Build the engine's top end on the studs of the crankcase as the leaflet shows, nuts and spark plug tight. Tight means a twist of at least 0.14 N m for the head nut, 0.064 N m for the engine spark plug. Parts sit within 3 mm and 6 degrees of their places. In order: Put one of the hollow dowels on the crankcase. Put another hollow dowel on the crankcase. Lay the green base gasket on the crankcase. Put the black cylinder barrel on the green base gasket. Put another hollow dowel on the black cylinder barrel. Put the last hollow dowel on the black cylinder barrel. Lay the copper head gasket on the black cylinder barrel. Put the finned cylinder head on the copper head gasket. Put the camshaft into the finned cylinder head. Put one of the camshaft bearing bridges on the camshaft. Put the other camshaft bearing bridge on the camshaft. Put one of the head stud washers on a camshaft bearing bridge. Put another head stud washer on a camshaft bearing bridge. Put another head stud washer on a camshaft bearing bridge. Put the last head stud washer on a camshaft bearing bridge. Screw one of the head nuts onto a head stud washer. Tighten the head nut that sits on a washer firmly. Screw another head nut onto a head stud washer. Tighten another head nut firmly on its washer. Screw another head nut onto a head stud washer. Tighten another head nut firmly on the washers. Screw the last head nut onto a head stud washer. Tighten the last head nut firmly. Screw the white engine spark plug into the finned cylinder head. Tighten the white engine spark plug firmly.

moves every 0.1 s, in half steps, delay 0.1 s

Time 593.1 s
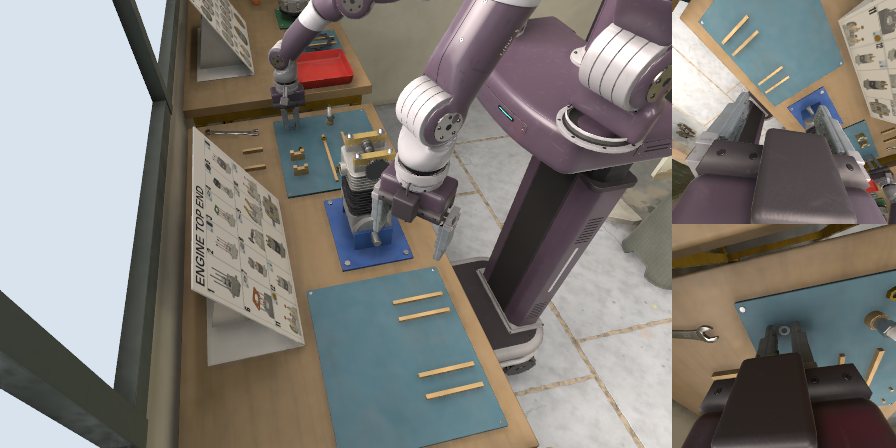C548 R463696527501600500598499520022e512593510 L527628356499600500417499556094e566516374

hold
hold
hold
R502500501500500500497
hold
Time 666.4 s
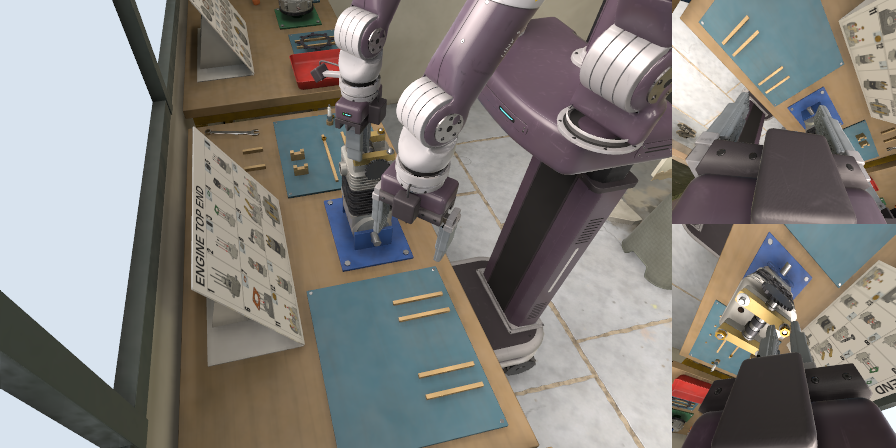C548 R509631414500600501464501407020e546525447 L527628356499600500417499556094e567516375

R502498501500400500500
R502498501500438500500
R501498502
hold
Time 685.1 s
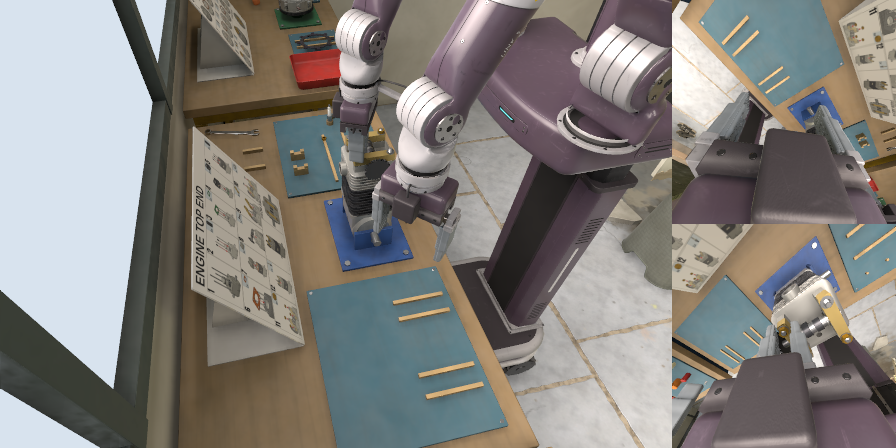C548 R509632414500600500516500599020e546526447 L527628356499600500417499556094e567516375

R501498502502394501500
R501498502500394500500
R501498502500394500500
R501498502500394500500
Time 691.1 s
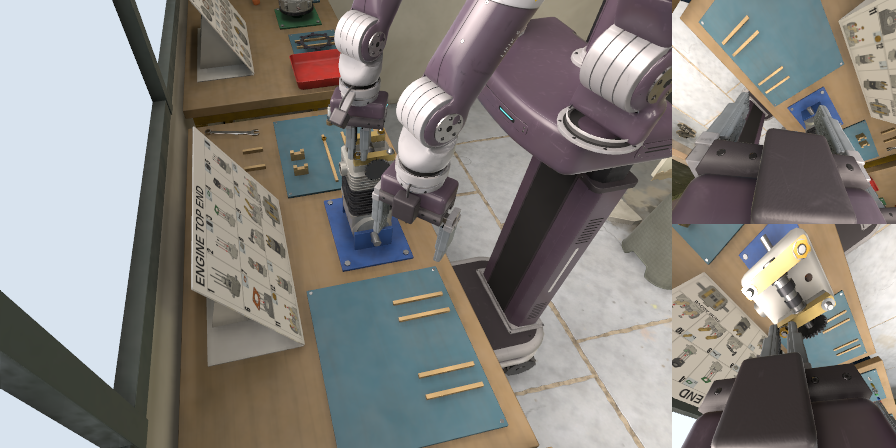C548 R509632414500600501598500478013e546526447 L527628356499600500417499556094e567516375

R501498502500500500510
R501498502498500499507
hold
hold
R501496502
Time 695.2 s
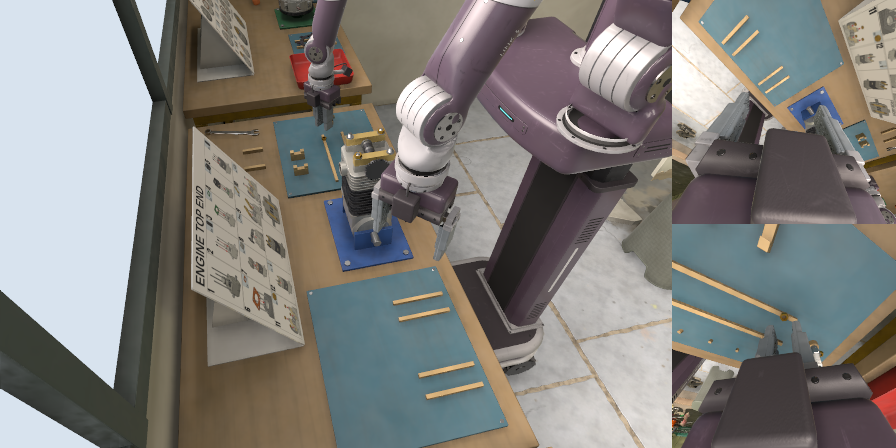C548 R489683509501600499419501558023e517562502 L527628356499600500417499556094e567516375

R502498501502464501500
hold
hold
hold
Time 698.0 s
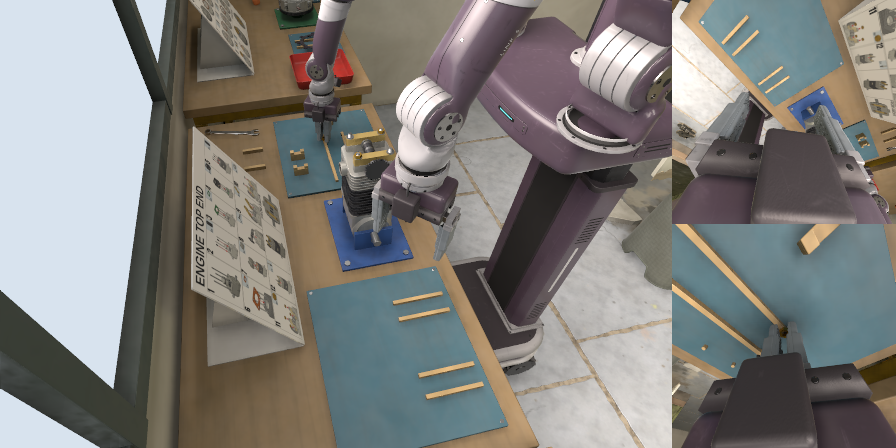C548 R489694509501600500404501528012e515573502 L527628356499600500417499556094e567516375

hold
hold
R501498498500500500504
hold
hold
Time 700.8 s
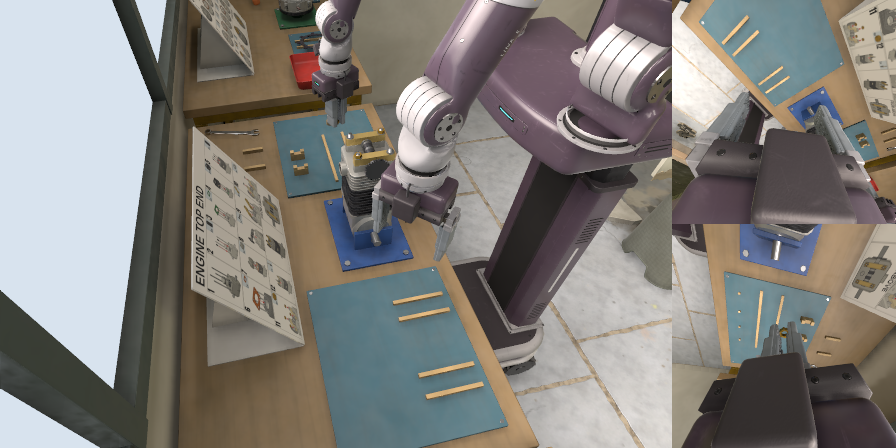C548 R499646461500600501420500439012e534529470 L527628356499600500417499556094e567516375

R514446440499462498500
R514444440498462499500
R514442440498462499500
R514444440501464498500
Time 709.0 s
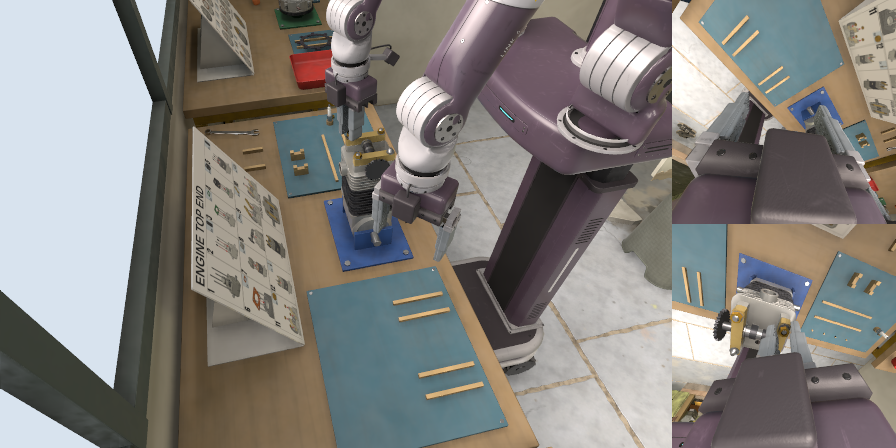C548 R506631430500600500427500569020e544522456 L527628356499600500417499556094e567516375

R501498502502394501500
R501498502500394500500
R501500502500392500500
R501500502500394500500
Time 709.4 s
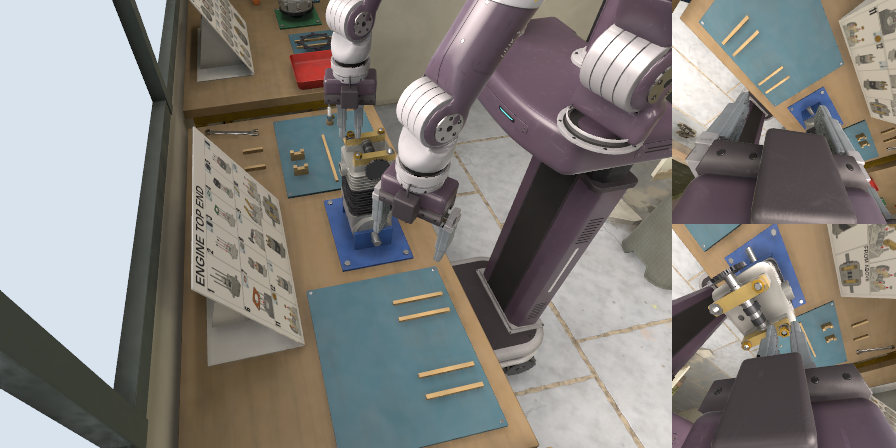C548 R506631430501600501400501495020e544522456 L527628356499600500417499556094e567516375

R502498501500394500500
R502496501500392500500
R501498502500392500500
R501498502499394502500
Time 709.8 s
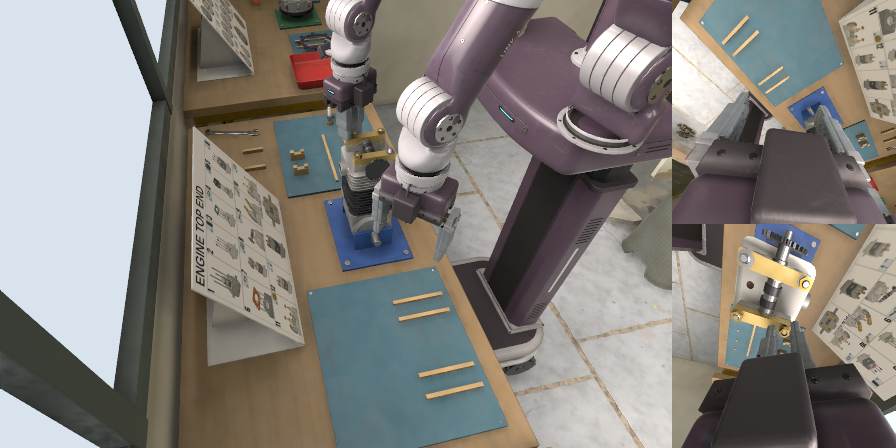C548 R506631430501600501435501424020e544522456 L527628356499600500417499556094e567516375

R501498502498394501500
R504498501500394500500
R504498501500418500500
R501498502500460500500
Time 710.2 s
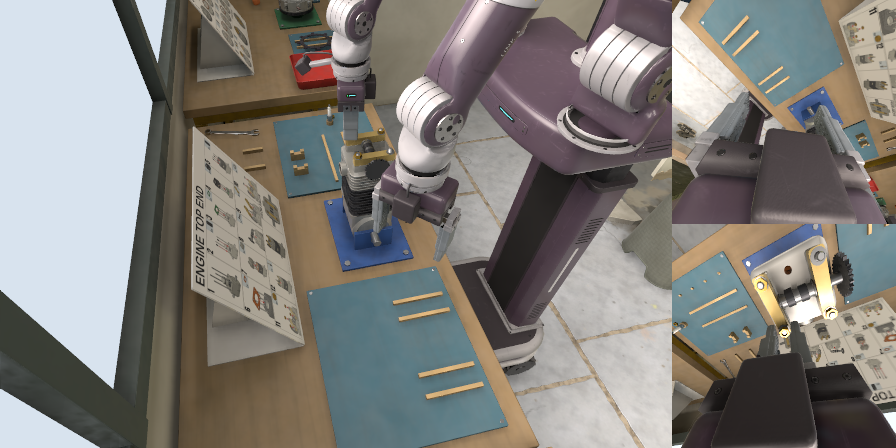C548 R506631430500600501507501400020e544522456 L527628356499600500417499556094e567516375

hold
hold
R502500501500502500493
hold
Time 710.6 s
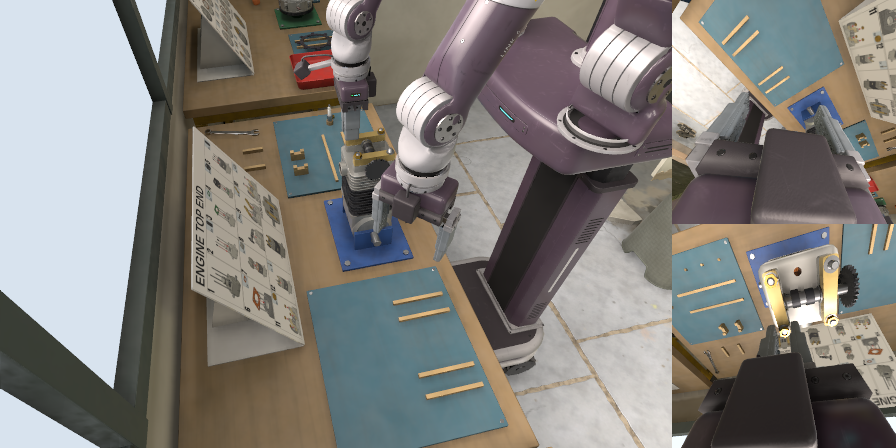C548 R506631430500600501517501401020e544522456 L527628356499600500417499556094e567516375

R501498502500500500495
hold
R501498502500500500496
hold
R501498502500524500500
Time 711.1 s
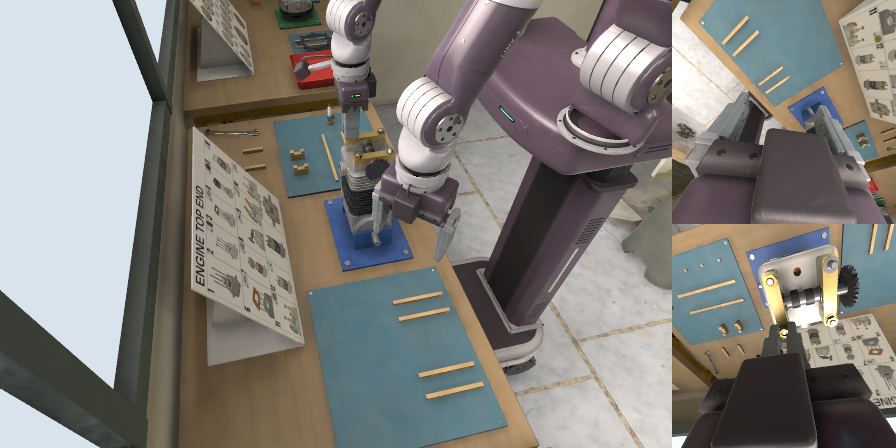C548 R506631430501600501516501401012e544522456 L527628356499600500417499556094e567516375

R501498502500568500500
R501498502500598500500
R501498502500604500500
R501498502500606500500
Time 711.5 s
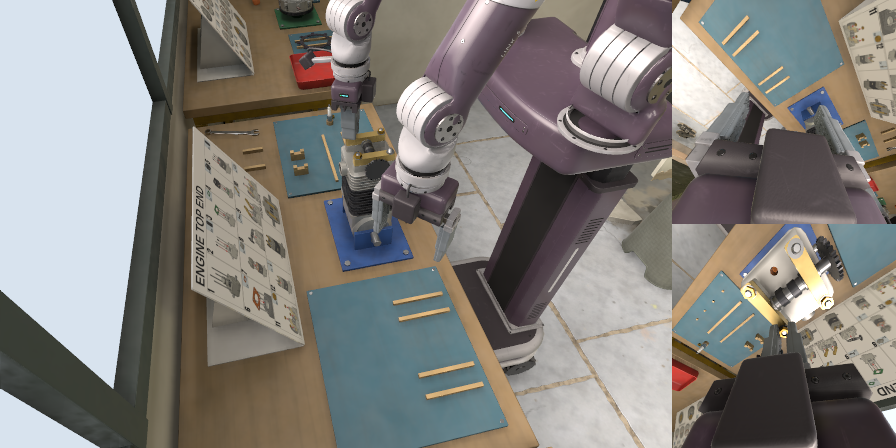C548 R506631430501600501464501407012e544522456 L527628356499600500417499556094e567516374

R501498502499606502500
R501498502499606502500
R501498502500606500500
R501498502500608500500
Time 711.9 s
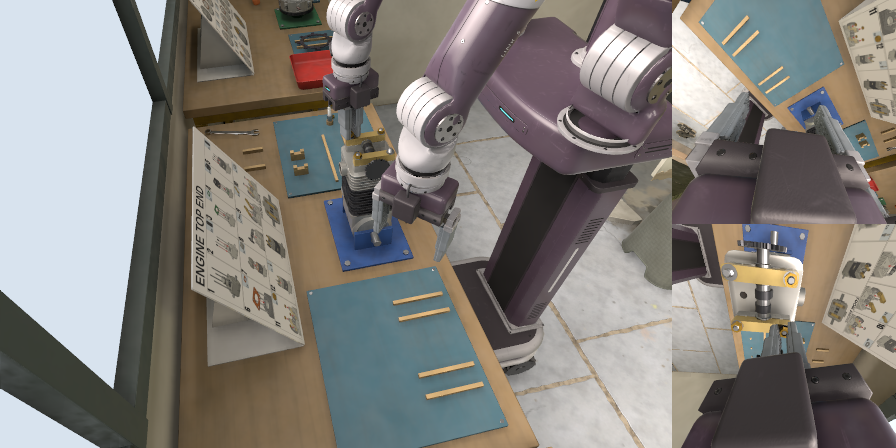C548 R506631430500600501408500461012e544522456 L527628356499600500417499556094e567516374

R501498502500606500500
R501498502500606500500
R503498503500608500500
R503498503498606499500
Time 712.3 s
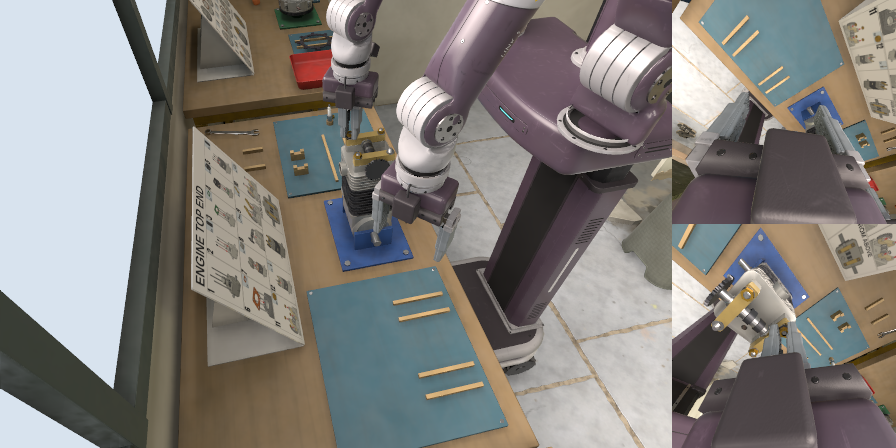C548 R506631430500600501408500540012e544522456 L527628356499600500417499556094e567516375

R503498503498606499500
R503498503500608500500
R503498503500606500500
R503498503498606499500
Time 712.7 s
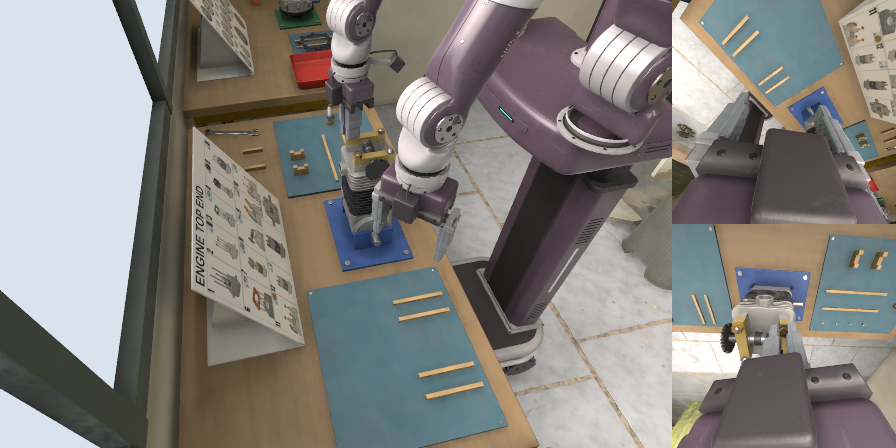C548 R506631430500600501465499594012e544522456 L527628356499600500417499556094e567516375

R503498503498606499500
R503498503500606500500
R503498503500606500500
R504498501498608499500
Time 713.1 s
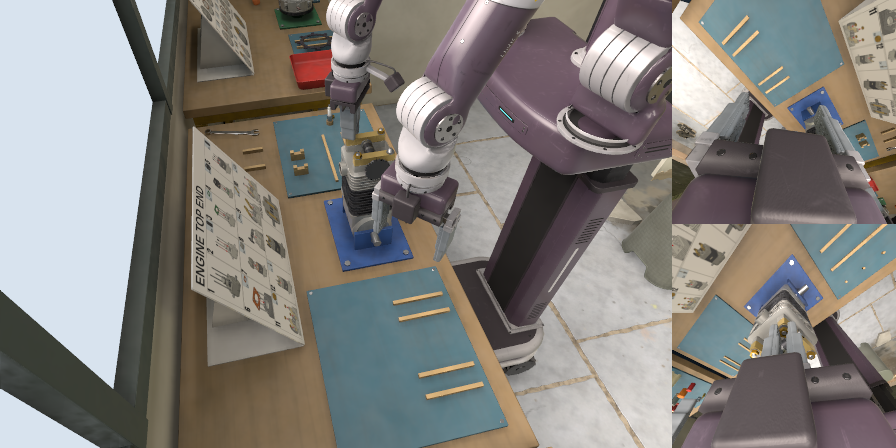C548 R506632430500600501543499590012e544522456 L527628356499600500417499556094e567516375

R504498501498608499500
R504498501500606500500
R502498501500606500500
R502498501500608500500
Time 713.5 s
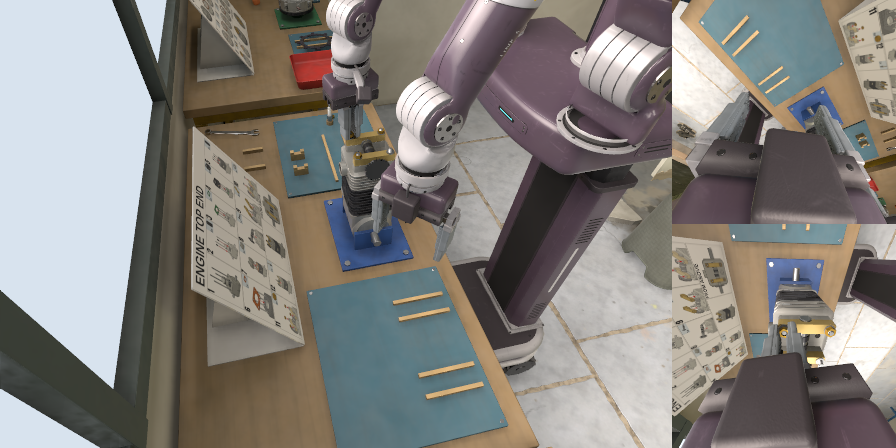C548 R506632430500600501595499532012e544522456 L527628356499600500417499556094e567516375

R502498501500606500500
R502498501498582501510
R502498501499540502508
hold
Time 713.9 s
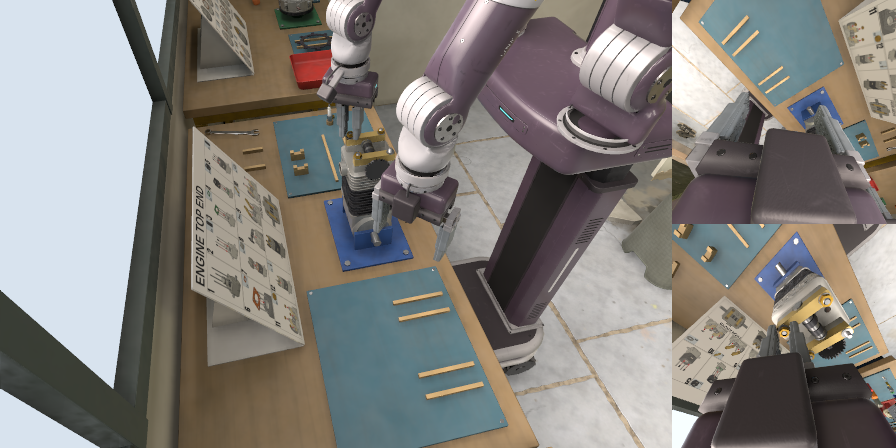C548 R506632430500600501594500466022e544522456 L527628356499600500417499556094e567516375

hold
hold
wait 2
R503498503500454500500
R501498502500410500500
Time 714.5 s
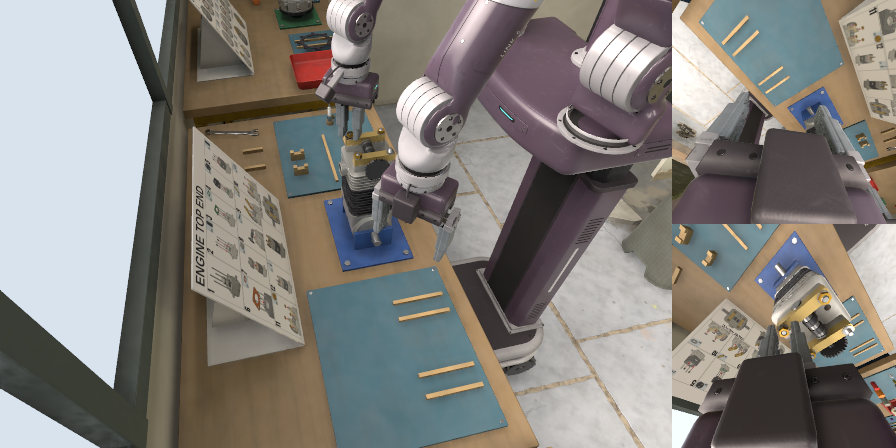C548 R506632430500600501594500465020e544522456 L527628356499600500417499556094e567516374

R501498502500394500500
R501500502500394500500
R501500502500392500500
R501498502501392498500
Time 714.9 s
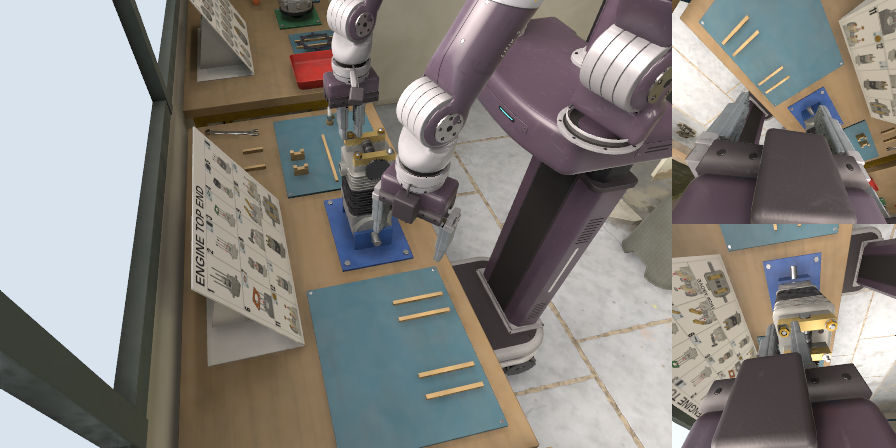C548 R506632430500600501593500536020e544522456 L527628356499600500417499556094e567516374

R502498501501394498500
R502498501500394500500
R501498502500394500500
R503498503500394500500
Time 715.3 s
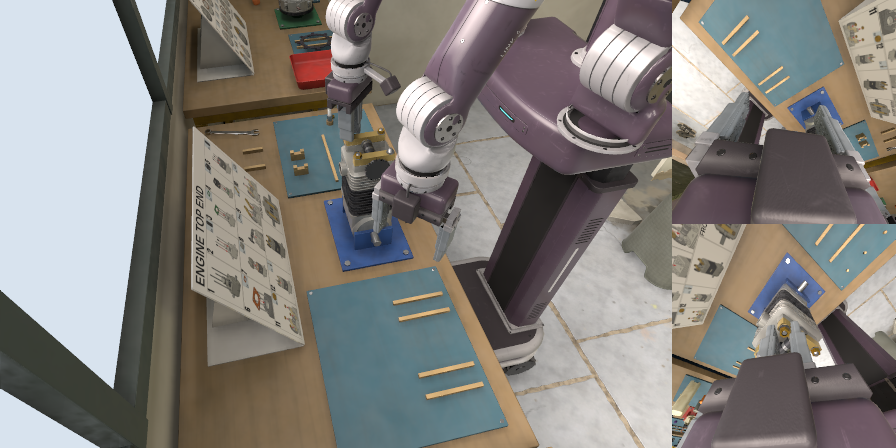C548 R506632430500600501538499592020e544522456 L527628356499600500417499556094e567516375

R501498502500394500500
R502498501500394500500
R502500501500394500500
R501500502500394500500
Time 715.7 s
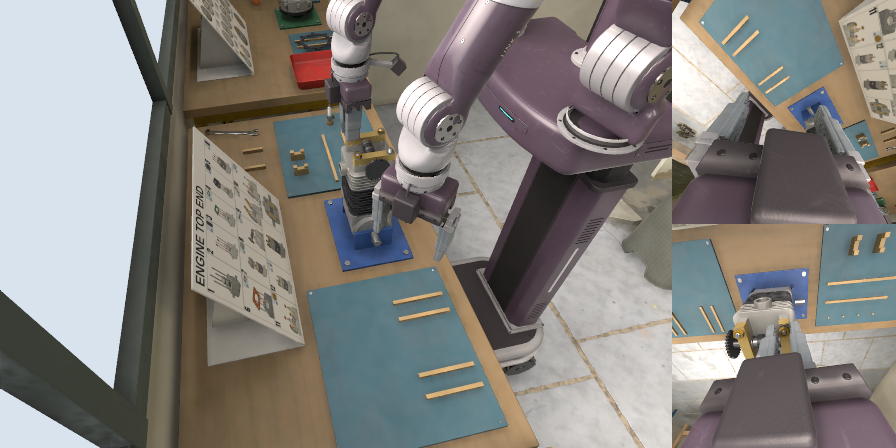C548 R506631430500600501460499592020e544522456 L527628356499600500417499556094e567516375

R501498502500392500500
R501498502500392500500
R504498501500394500500
R504498501500394500500
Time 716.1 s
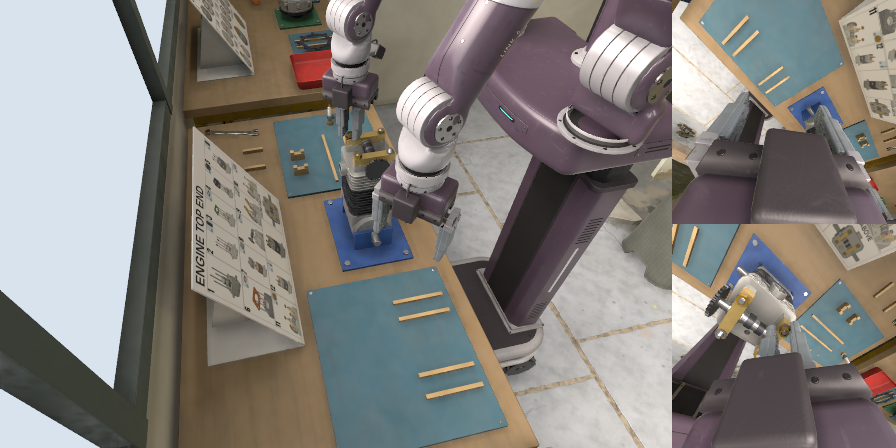C548 R506632430501600501406500534020e544522456 L527628356499600500417499556094e567516375

R501498502500394500500
R501498502499394502500
R501498502499394502500
R501498502500394500500
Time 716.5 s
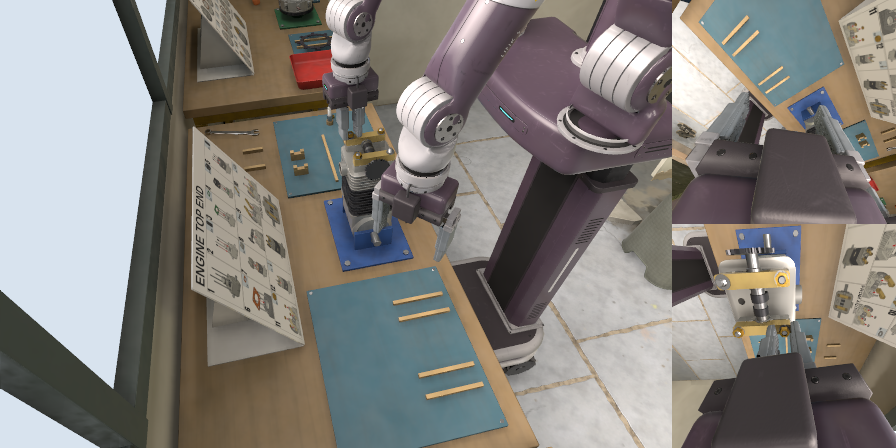C548 R506632430501600501410501456020e544522456 L527628356499600500417499556094e567516375

R501498502500394500500
R502500501500394500500
R502500501500394500500
R501498502499402502500
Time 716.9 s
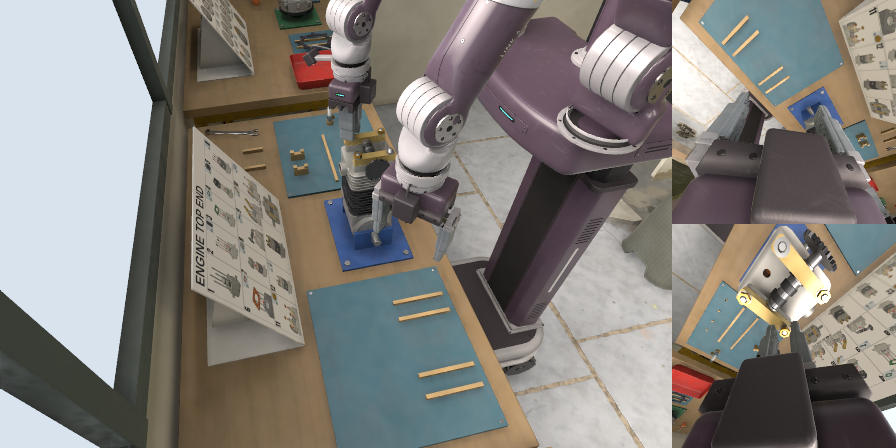C548 R506632430501600501469501405020e544522456 L527628356499600500417499556094e567516375

R501498502499438502500
R501498502500478500500
hold
R502498501500502500493
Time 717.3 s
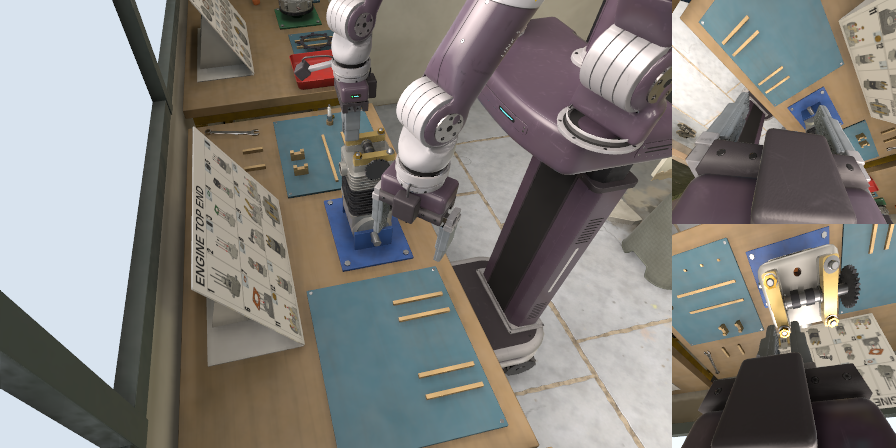C548 R506632430500600501517501401020e544522456 L527628356499600500417499556094e567516375

hold
R501498502500500500495
hold
R501498502500508500495
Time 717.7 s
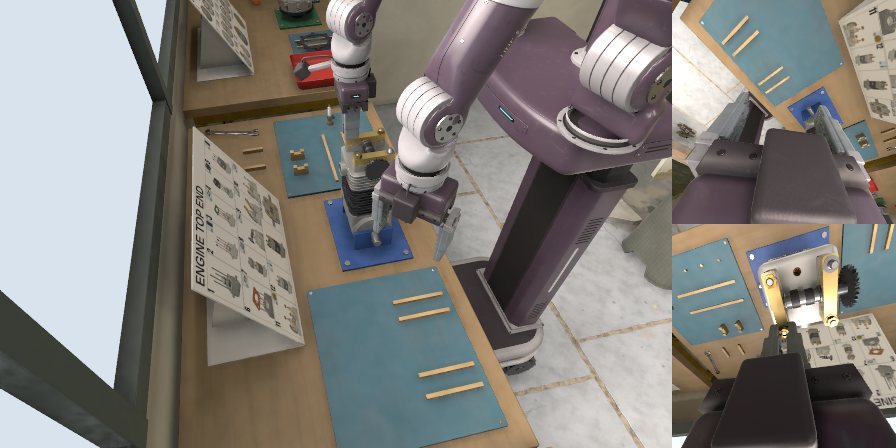C548 R506632430501600501516501401012e544522456 L527628356499600500417499556094e567516375

R501498502500546500504
R501498502500584500500
R501498502499602502500
R501498502499606502500
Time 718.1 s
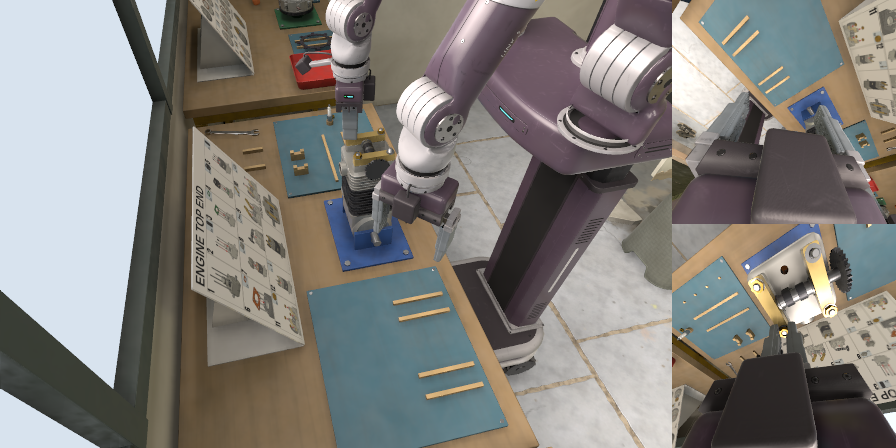C548 R506632430501600501483501401012e544523456 L527628356499600500417499556094e567516374

R501498502500606500500
R501498502500606500500
R501498502500606500500
R501498502500606500500
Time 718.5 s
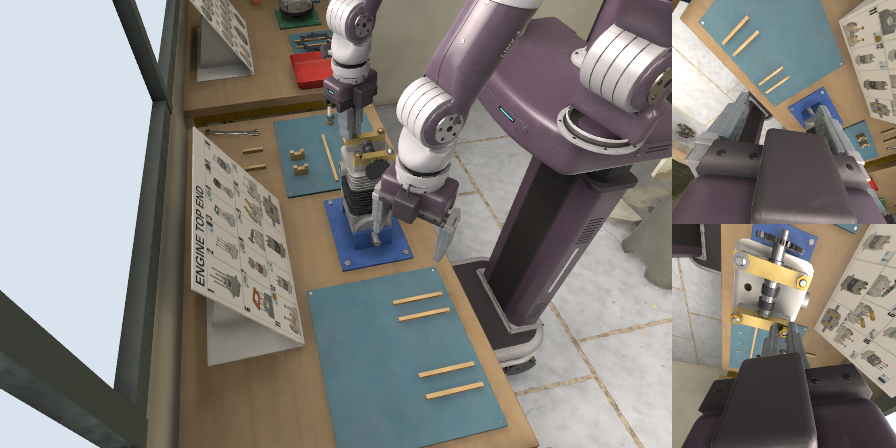C548 R506632430500600501418501443012e544522456 L527628356499600500417499556094e567516374

R501498502498606499500
R501498502498608499500
R501498502500608500500
R501498502500606500500
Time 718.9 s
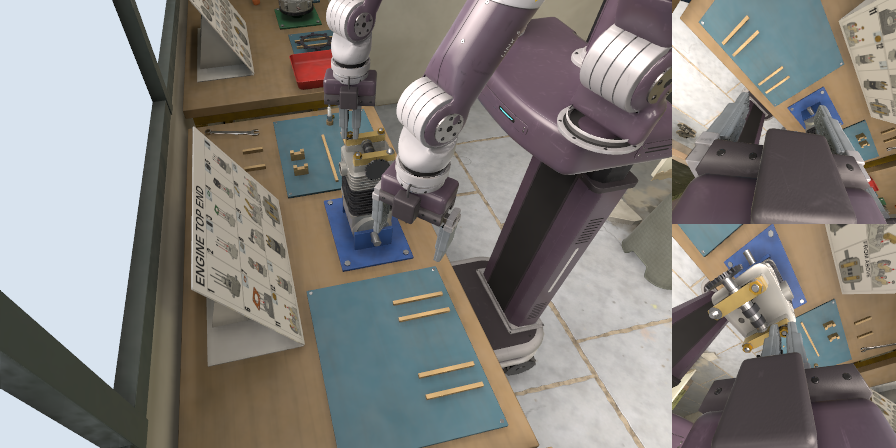C548 R506632430500600501402500521012e544522456 L527628356499600500417499556094e567516375

R501498502500606500500
R501498502500606500500
R501498502500606500500
R503498503500606500500
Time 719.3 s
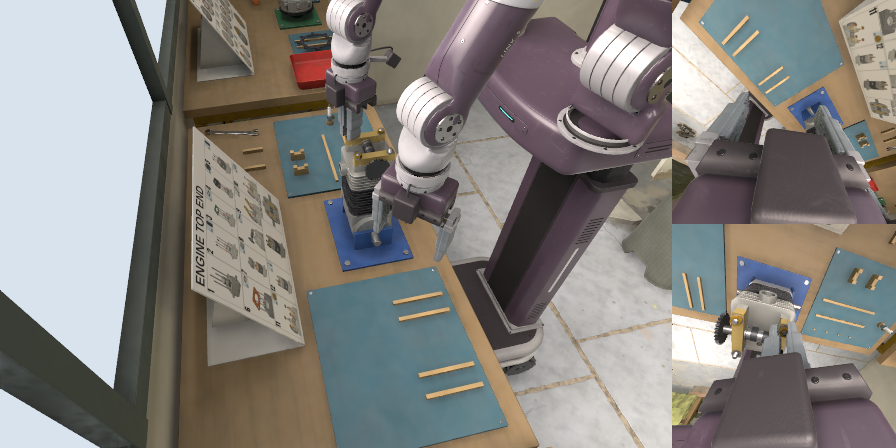C548 R506632430500600501447499585012e544523456 L527628356499600500417499556094e567516375

R501498502498606499500
R501498502498606499500
R501498502499608502500
R501498502499608502500
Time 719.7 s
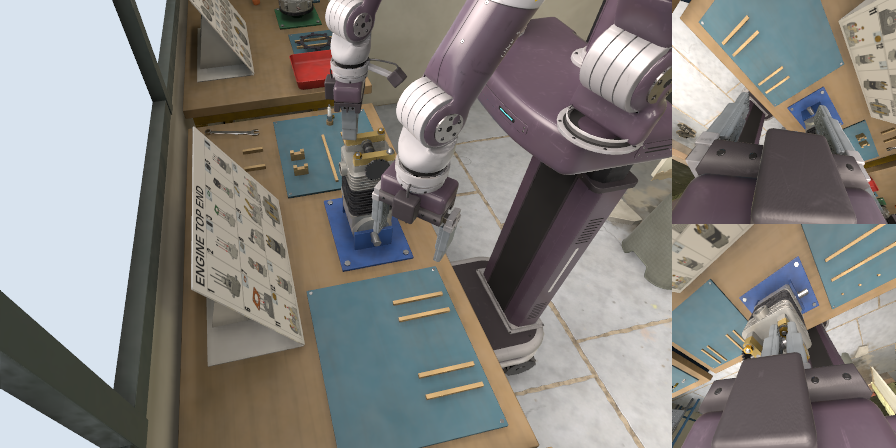C548 R506632430501600501524499597012e544523456 L527628356499600500417499556094e567516375

R501500502500606500500
R501500502500606500500
R501500502500608500500
R501500502499608502500
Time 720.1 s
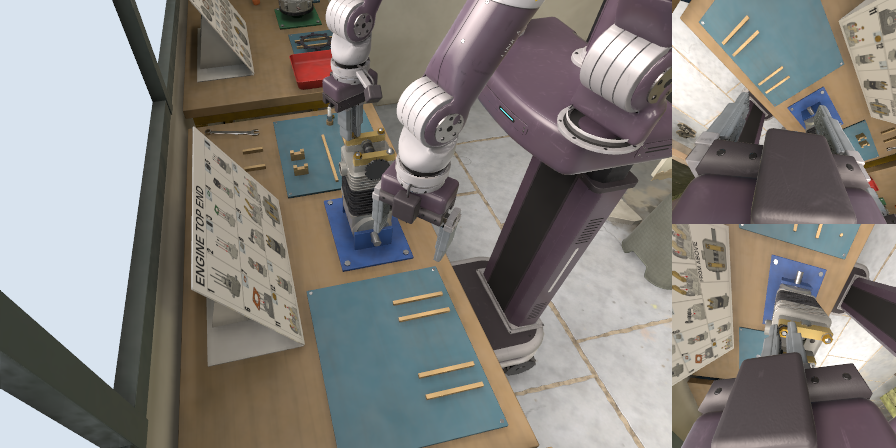C548 R506632430501600501587499550012e544523456 L527628356499600500417499556094e567516375

R501500502499606502500
R501500502500598500510
R501500502500562500508
R502498501
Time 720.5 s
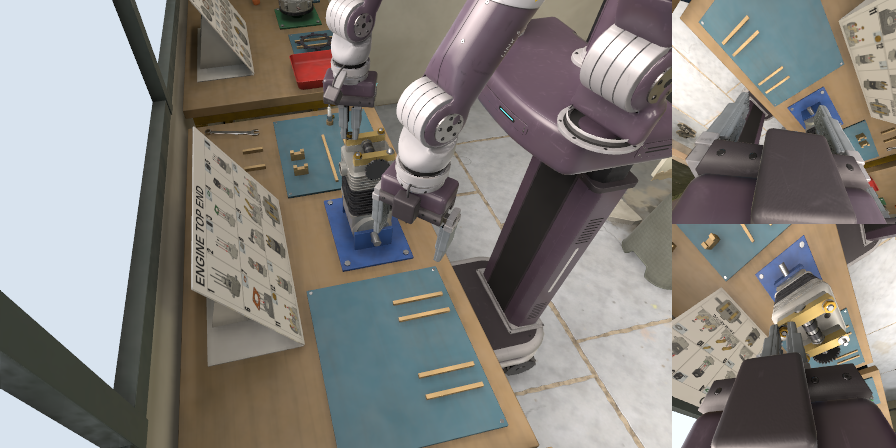C548 R506632430501600501597499474022e544523456 L527628356499600500417499556094e566516374

hold
hold
hold
hold
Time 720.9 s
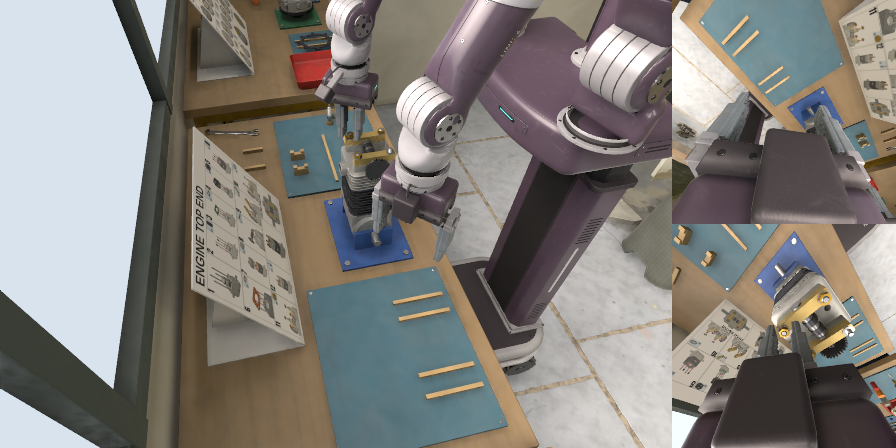C548 R506632430501600501594500465022e544523456 L527628356499600500417499556094e567516375

hold
hold
R501498502500456500500
R501498502500410500500
R501498502500394500500
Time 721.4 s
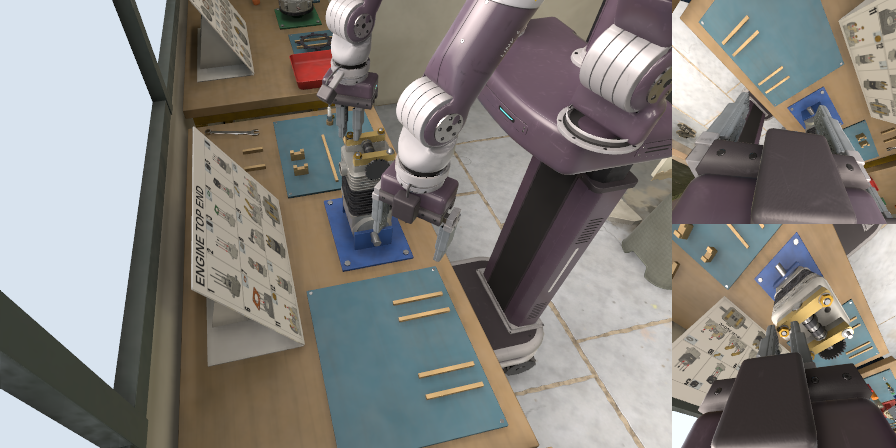C548 R506632430501600501597500477020e544523456 L527628356499600500417499556094e567516375

R503500503498394499500
R503500503498394499500
R501498502500394500500
R502498501500394500500
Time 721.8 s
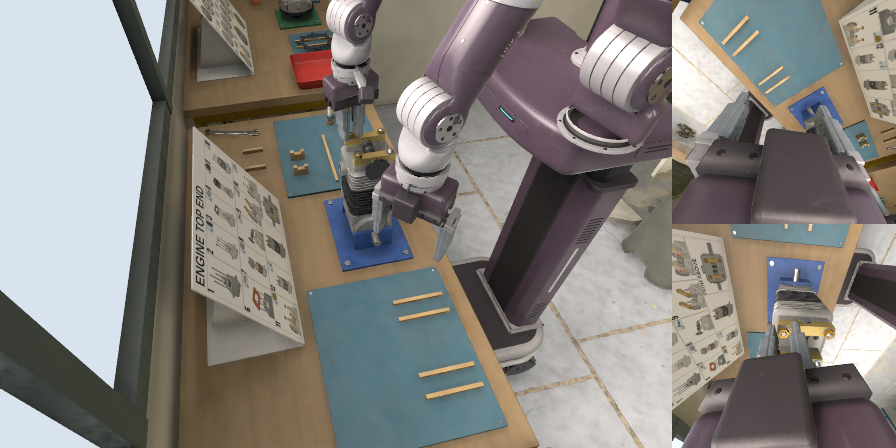C548 R506632430501600501584499554020e544523456 L527628356499600500417499556094e567516375

R502498501500394500500
R501498502500394500500
R501498502500394500500
R502498501500394500500
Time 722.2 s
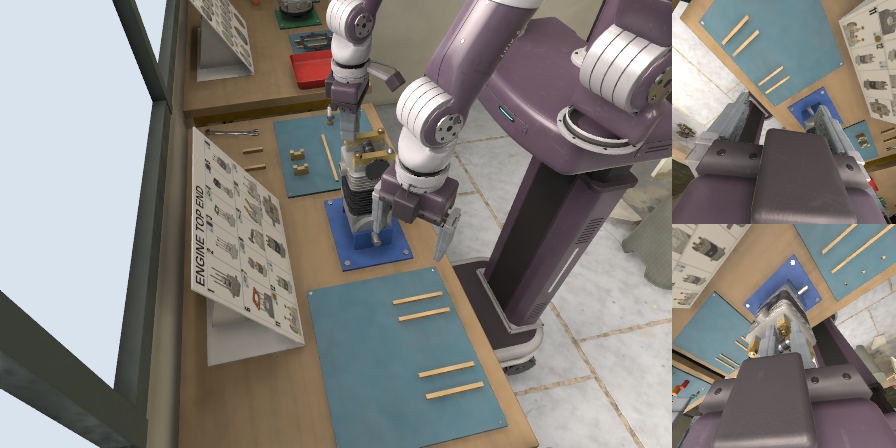C548 R506632430501600501519499598020e544523456 L527628356499600500417499556094e567516375

R502498501500392500500
R501498502500394500500
R501500502500394500500
R501500502500394500500
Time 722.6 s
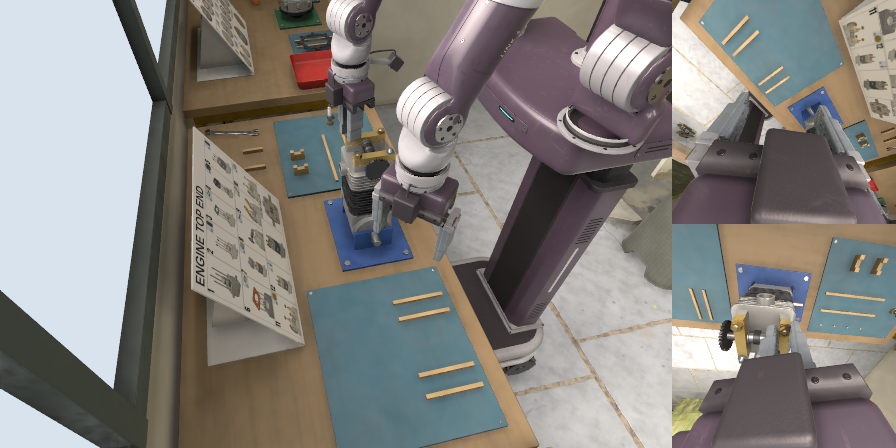C548 R506632430501600501443500582020e544523456 L527628356499600500417499556094e567516375

R501498502500392500500
R501498502500394500500
R502498501499394502500
R502498501499394502500
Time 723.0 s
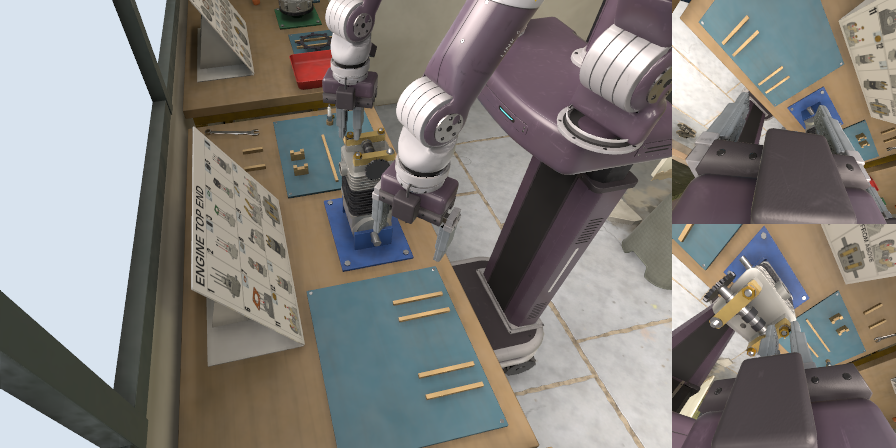C548 R506632430501600501401501515020e544523456 L527628356499600500417499556094e567516375

R501498502500392500500
R501498502500394500500
R501498502500394500500
R504498501500394500500
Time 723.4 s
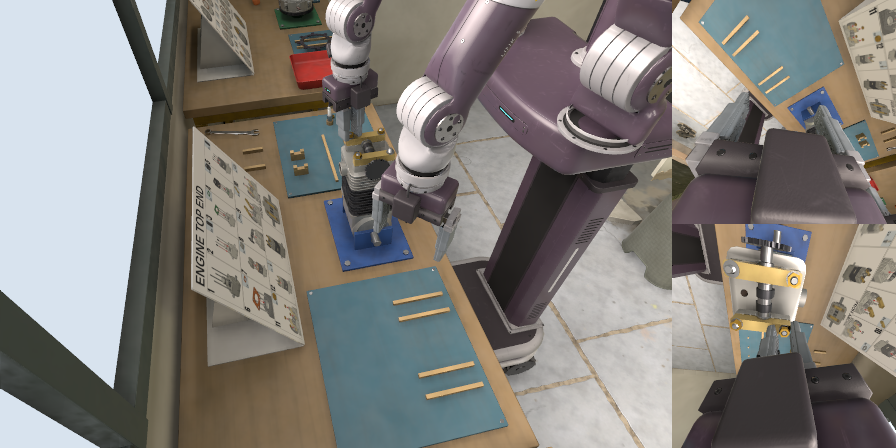C548 R506632430501600501420501439020e544523456 L527628356499600500417499556094e567516375

R502498501500394500500
R501500502499394502500
R501500502499400502500
R501498502500438500500
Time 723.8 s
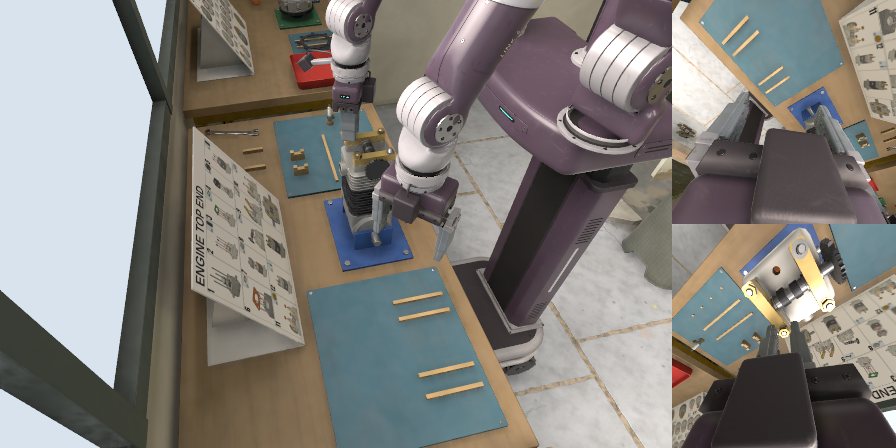C548 R506632430500600501488501401020e544523456 L527628356499600500417499556094e567516375

R502498501500478500500
hold
R501498502500500500493
hold
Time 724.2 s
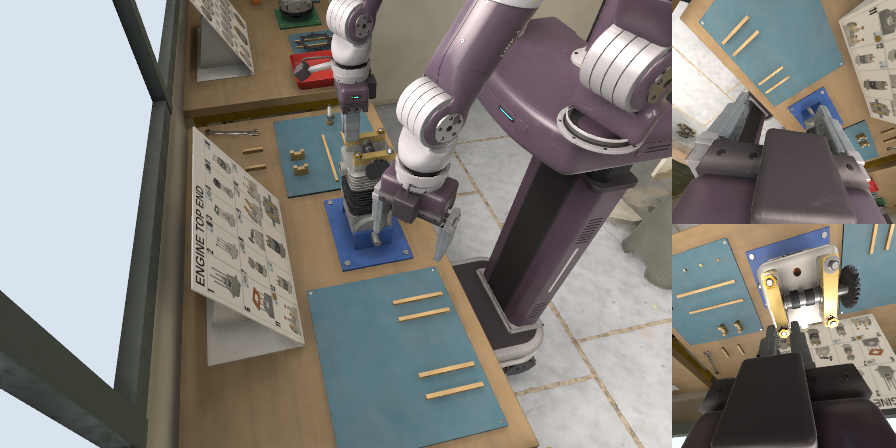C548 R506632430500600501516501401020e544523456 L527628356499600500417499556094e567516375

R501498502500502500495
hold
R501498502500508500495
R501498502500544500504
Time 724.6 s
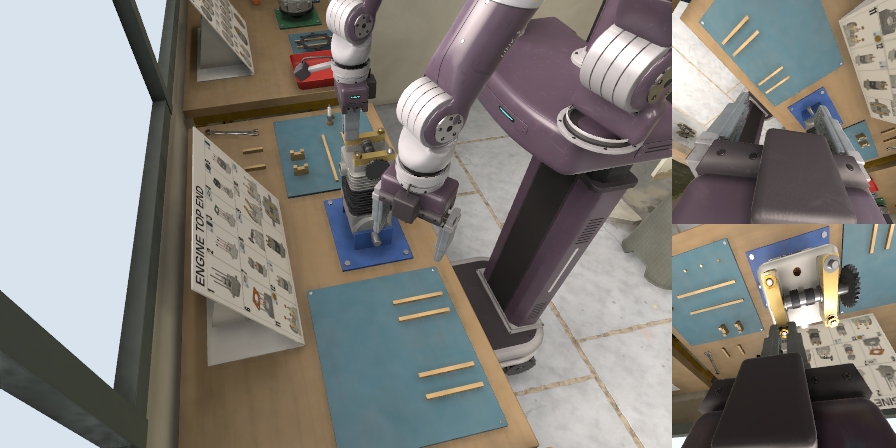C548 R506632430501600501516501401012e544523456 L527628356499600500417499556094e567516375

R501498502500584500500
R501498502500602500500
R501498502500606500500
R501498502500606500500
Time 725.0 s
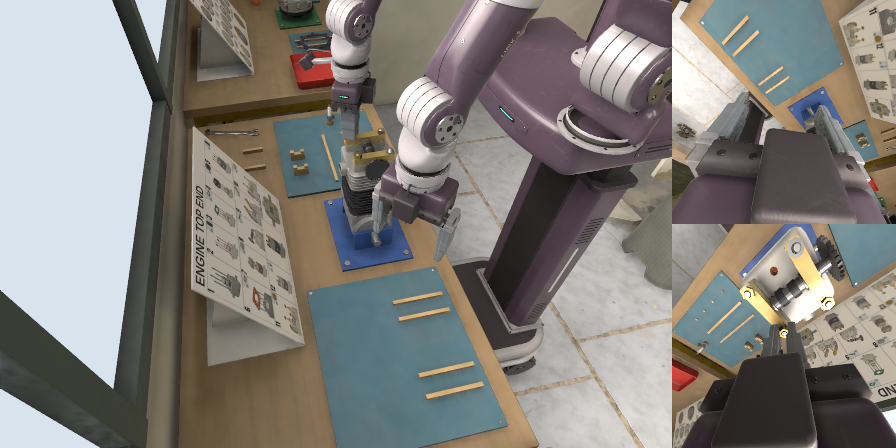C548 R506632430501600501464501407012e544523456 L527628356499600500417499556094e567516374

R501498502499606502500
R501498502499606502500
R501498502500608500500
R501498502500608500500
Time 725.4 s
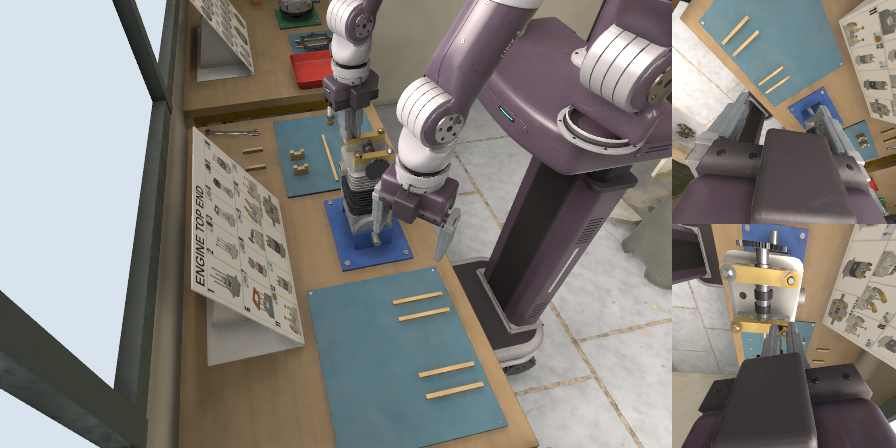C548 R506632430500600501408500461012e544523456 L527628356499600500417499556094e567516374

R501498502498606499500
R501498502498606499500
R501498502500608500500
R501498502500606500500
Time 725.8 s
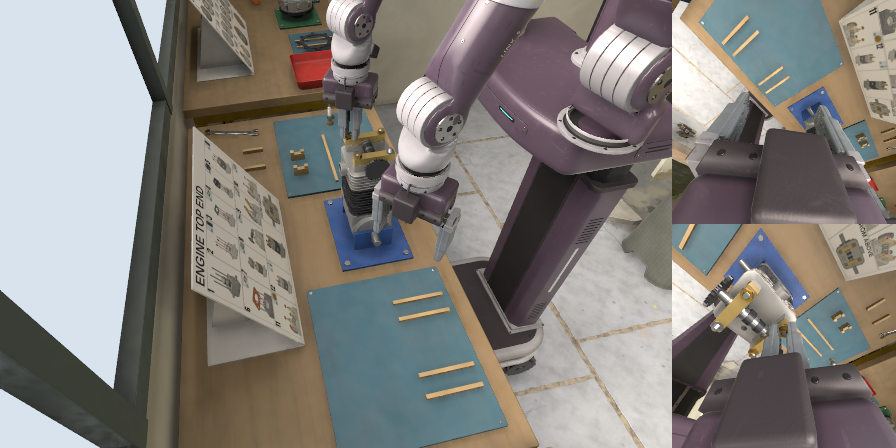C548 R506632430500600501408500540012e544523456 L527628356499600500417499556094e567516375

R501498502500606500500
R501498502500606500500
R501498502500606500500
R501498502500606500500
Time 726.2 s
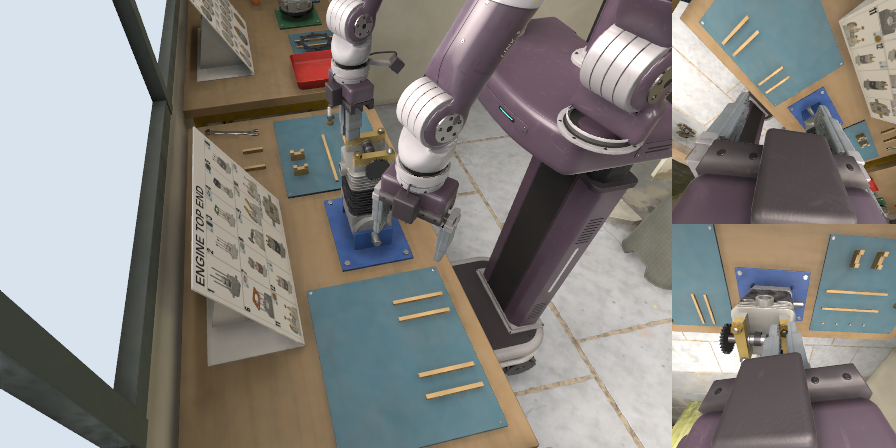C548 R506632430500600501465499594012e544523456 L527628356499600500417499556094e567516375

R501498502500608500500
R501498502500606500500
R501498502499606502500
R501498502499606502500
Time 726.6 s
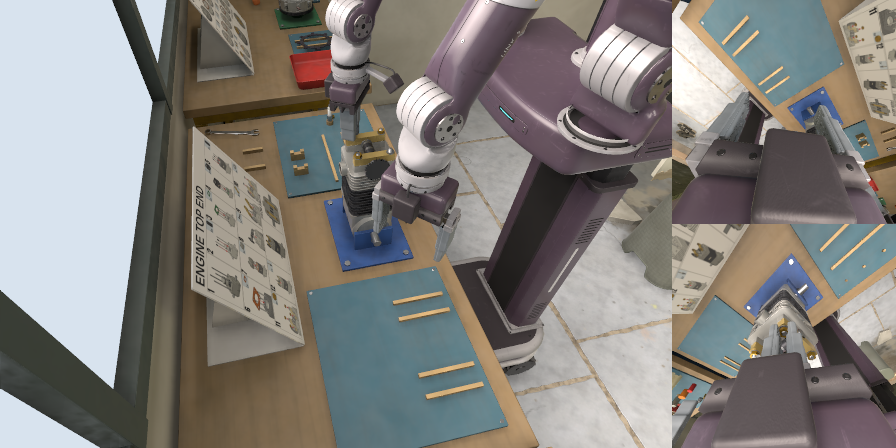C548 R506632430501600501543499590012e544523456 L527628356499600500417499556094e567516375

R501498502499606502500
R501498502500606500500
R501498502500606500500
R501498502499608502500
